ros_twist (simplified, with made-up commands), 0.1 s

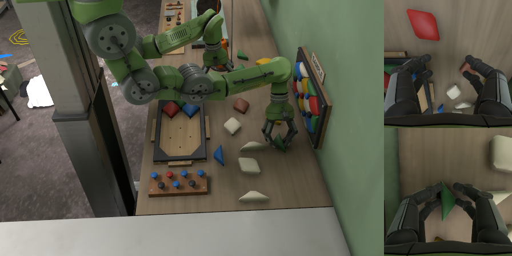R 553 -92 804, 3 -37 -93, -100 -8 0, 19, tips 18 -17 146, 18 18 146, -18 22 146, -18 -22 146. L 359 198 870, 10 0 -100, 99 1 10, 66, tips 18 41 147, 18 -41 147, -18 -41 147, -18 41 146. Base. Camera 301 -971 1704, -4 73 -68, 100 0 -6

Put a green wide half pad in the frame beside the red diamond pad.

right_twist: {linear: {x: -0.003, y: 0.000, z: 0.032}, angular: {x: 0.00, y: 0.00, z: 0.00}}
right_gripper: {position: 0.013}
right_thumb: {thumb_x: 0.000, thumb_y: -0.001, thumb_z: 0.011}
right_index: {index_x: 0.000, index_y: 0.015, index_z: 0.003}
right_middle: {middle_x: 0.000, middle_y: 0.015, middle_z: 0.009}
right_ring: {ring_x: 0.000, ring_y: -0.012, ring_z: 0.009}
left_twist: {linear: {x: 0.000, y: 0.000, z: 0.000}, angular: {x: 0.00, y: 0.00, z: 0.00}}
left_gripper: {position: 0.066}
left_thumb: {thumb_x: 0.000, thumb_y: 0.000, thumb_z: 0.000}
left_index: {index_x: 0.000, index_y: 0.000, index_z: 0.000}
left_middle: {middle_x: 0.000, middle_y: 0.000, middle_z: 0.000}
left_ring: {ring_x: 0.000, ring_y: 0.000, ring_z: 0.000}
cmd_vel: {linear: {x: 0.000, y: 0.000}, angular: {z: 0.00}}
